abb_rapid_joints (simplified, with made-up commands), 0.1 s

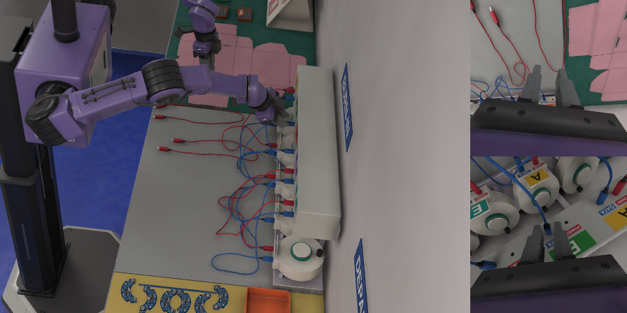R joints 120 -6 40 74 -69 -24 93, 653 88 1019, 57 34 -75, -1 91 41, 20. L joints 167 56 1 131 90 61 -173, 407 311 999, 13 -4 -99, 31 95 0, 27. Torso joints 799. Base. Camera 500 -1442 2329, 1 72 -70, 99 7 9
T_ROB_R: MoveAbsJ [119.6,-6.4,39.8,74.0,-68.6,-24.4,93.4], v10, fine, tool0;
T_ROB_R: g_MoveTo 19.9;
T_ROB_L: MoveAbsJ [167.2,55.5,1.3,130.6,89.6,60.6,-172.9], v10, fine, tool0;
T_ROB_L: g_MoveTo 26.8;
Set_torso [799.0];
Set_base [0.0,0.0,0.0];

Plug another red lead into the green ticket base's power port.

T_ROB_R: MoveAbsJ [122.6,-2.5,41.4,83.4,-72.7,-21.1,89.6], v400, fine, tool0;
T_ROB_R: g_MoveTo 19.3;
T_ROB_L: MoveAbsJ [166.6,55.4,1.7,130.5,89.5,60.4,-172.6], v30, fine, tool0;
Set_torso [800.2];
Set_base [0.1,0.0,0.0];
